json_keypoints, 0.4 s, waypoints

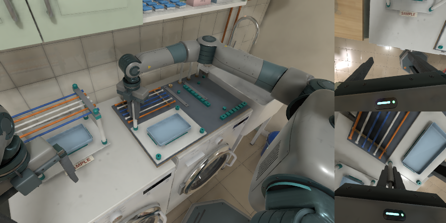R 662 1 122, 0 -1 -100, -99 -15 0, 17. L 532 435 265, 0 0 -100, 0 -100 0, 128. Base. Camera 232 422 736, 37 -61 -70, -81 -58 7
{"right": {"points": [661.9, 1.5, 242.4, 680.2, 3.4, 122.4, 643.4, -2.0, 122.5]}, "left": {"points": [532.6, 435.2, 384.6, 532.4, 361.0, 264.7, 532.2, 509.0, 264.4]}, "base": [0.0, 0.0, 0.000]}

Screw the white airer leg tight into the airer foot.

{"right": {"points": [663.0, -0.3, 242.5, 678.8, 20.2, 122.5, 644.9, -19.3, 122.6]}, "left": {"points": [532.5, 435.3, 384.5, 532.4, 361.2, 264.5, 532.2, 509.2, 264.4]}, "base": [-0.1, -0.1, 0.000]}
